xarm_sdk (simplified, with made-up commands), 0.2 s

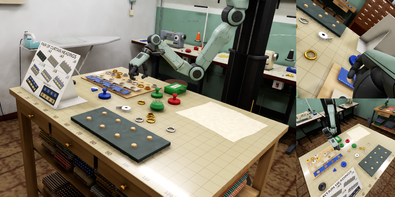R 630 -135 85, 0 1 -100, 98 22 0, 29, tips 22 23 129, 22 90 130, 8 52 89, -13 49 80. Base. Camera 1356 1239 595, -47 -80 -37, -87 48 7
arm.set_servo_cartesian([630.2, -135.0, 85.3, 179.7, -0.4, 102.4])
arm.set_gripper_position(217)
arm.move_thumb(22.0, 22.6, 128.9)
arm.move_index(21.7, 90.2, 130.3)
arm.move_middle(8.0, 52.1, 89.2)
arm.move_ring(-13.3, 48.5, 79.6)
base.move(0.0, 0.0, 0.0)

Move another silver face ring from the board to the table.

arm.set_servo_cartesian([619.2, -166.0, 85.2, 179.7, 0.1, 93.4])
arm.set_gripper_position(219)
arm.move_thumb(22.0, 22.6, 129.0)
arm.move_index(21.4, 90.3, 130.3)
arm.move_middle(8.1, 52.2, 88.9)
arm.move_ring(-13.3, 48.8, 78.9)
base.move(0.2, 0.0, 0.0)
